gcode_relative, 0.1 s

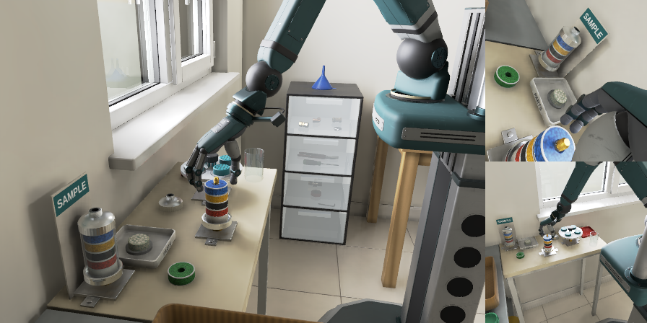R 494 331 940, 0 0 -100, 81 59 0, 62, tips 15 8 124, 22 86 126, 4 86 125. Base. Camera 281 1068 1281, 19 -91 -36, -98 -21 1

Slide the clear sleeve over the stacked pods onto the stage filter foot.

G91 G1 X1.8 Y-14.4 Z10.0 A0.0 B0.0 C-1.3 S66.0
